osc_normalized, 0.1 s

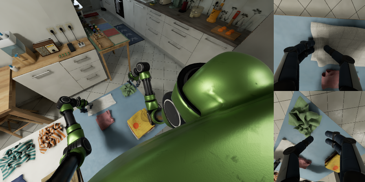R 502 -298 977, 0 0 -100, -74 -67 0, 31, tips 0 -25 146, 12 24 147, -12 23 147. L 600 153 836, 0 -1 -100, -4 -100 1, 23, tips 0 20 144, 12 -20 146, -12 -20 146. Base. Camera 90 -40 1649, 43 -30 -85, -58 -82 0

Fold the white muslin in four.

[0.000, 0.000, 0.000, 0.000, 0.000, 0.000, 0.50, 0.000, 0.000, 0.000, 0.000, 0.000, 0.000, 0.000, 0.000, 0.000, 0.000, -0.005, 0.000, 0.000, 0.000, 0.000, 0.88, 0.000, -0.027, -0.010, 0.000, 0.019, -0.006, 0.000, 0.018, -0.006, 0.000, 0.000, 0.000]
